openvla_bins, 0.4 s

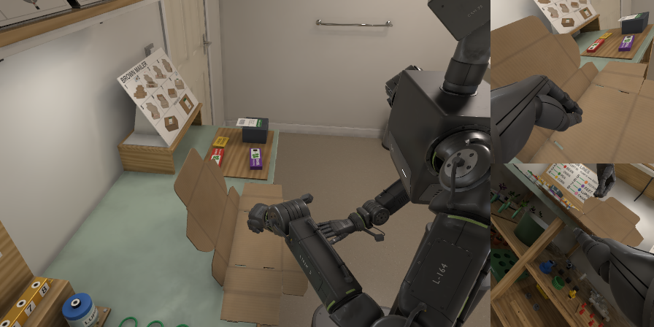R 273 280 1065, -52 79 33, -79 -31 -52, 25, tips 47 87 62, 23 121 82, 4 128 87, -14 119 85, -34 105 70. L 60 163 858, 19 57 80, 77 42 -48, 0, tips 12 -36 104, 18 -43 106, 3 -41 105, -11 -42 102, -23 -44 91. Base. Camera 1599, -1 -83 -56

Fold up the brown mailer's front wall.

108 135 117 126 136 137 76 128 128 128 128 128 128 128 128 128 128 128 128 128 128 128 129 121 167 100 137 166 0 128 128 128 128 128 128 128 128 128 128 128 128 128 128 128 128 128 128
